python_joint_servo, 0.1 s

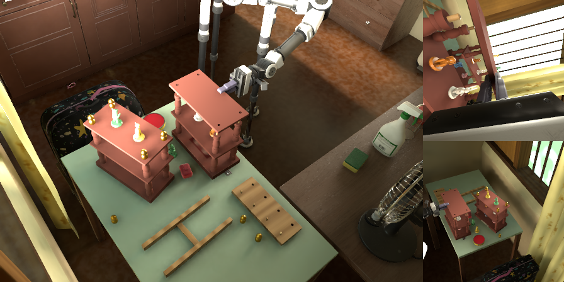R joints -92 93 108 123 -69 18 76, 755 83 290, 81 -58 2, -1 1 100, 9. Torso joints 666. Base. Camera 1736 261 1276, -60 -12 -79, -26 96 5
arm.servo_j([-1.603, 1.627, 1.884, 2.139, -1.197, 0.318, 1.334])
arm.gripper.move(0.009)
torso.move(0.666)
base.move(0.000, 0.000, 0.000)

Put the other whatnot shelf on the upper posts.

arm.servo_j([-1.602, 1.614, 1.890, 2.136, -1.192, 0.318, 1.342])
arm.gripper.move(0.000)
